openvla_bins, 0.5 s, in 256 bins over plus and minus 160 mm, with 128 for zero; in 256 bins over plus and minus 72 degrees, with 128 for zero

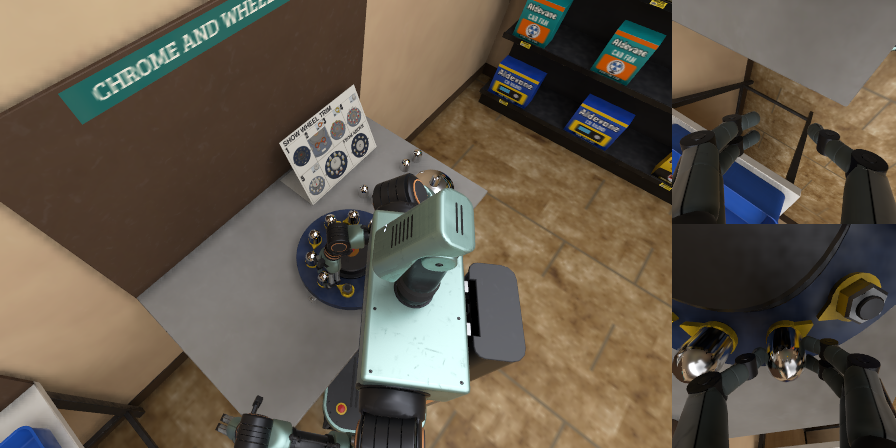R -41 182 1296, -20 60 77, 55 72 -42, 36, tips 0 -27 145, 12 27 146, -12 27 146. L -256 548 988, -35 44 83, 87 48 11, 52, tips 0 35 146, 12 -34 146, -12 -34 146. Base. Camera 1292, 0 -50 -87

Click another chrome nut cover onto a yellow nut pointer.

128 128 128 128 128 128 95 128 109 133 128 145 132 128 145 132 128 128 128 128 128 128 107 128 128 128 128 128 128 128 128 128 128 128 128
